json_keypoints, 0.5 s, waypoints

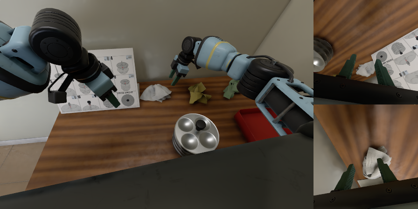R 659 -205 85, 4 33 -94, -100 6 -2, 54. L 432 82 254, 11 -14 -98, 82 57 1, 46. Base. Camera 155 -15 563, 58 -12 -80, -20 -98 0
{"right": {"points": [653.4, -244.6, 198.2, 695.6, -206.7, 86.1, 621.5, -202.4, 84.3]}, "left": {"points": [418.0, 98.9, 371.9, 458.4, 100.6, 254.3, 404.7, 63.1, 253.5]}, "base": [0.0, 0.0, 0.000]}

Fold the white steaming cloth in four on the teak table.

{"right": {"points": [632.3, -253.3, 196.4, 673.8, -215.9, 83.9, 599.8, -209.4, 83.3]}, "left": {"points": [418.1, 98.9, 371.8, 458.5, 100.7, 254.1, 404.8, 63.2, 253.4]}, "base": [0.1, 0.0, 0.000]}
